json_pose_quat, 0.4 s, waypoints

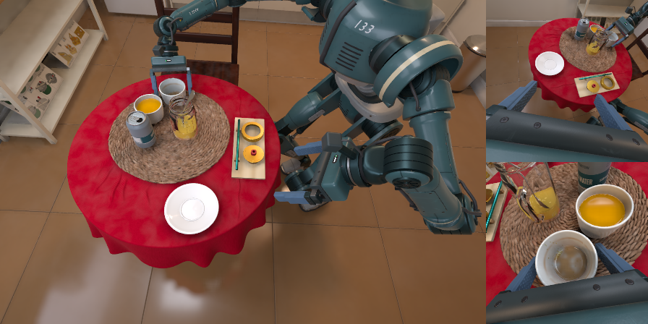R 592 -181 45, 14 63 -76, 98 -22 -1, 104. L 428 328 247, 50 -50 -71, -71 -70 0, 110. Base. Camera 637 530 706, -23 -48 -85, -94 35 5
{"right": {"position": [0.592, -0.181, 0.045], "rotation": [0.218, -0.734, -0.585, -0.268], "gripper": 0.104}, "left": {"position": [0.428, 0.328, 0.247], "rotation": [0.147, 0.852, -0.359, 0.353], "gripper": 0.110}, "base": [0.000, 0.000, 0.000]}

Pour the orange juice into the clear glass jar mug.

{"right": {"position": [0.590, -0.191, 0.078], "rotation": [0.219, -0.738, -0.581, -0.265]}, "left": {"position": [0.427, 0.328, 0.247]}}
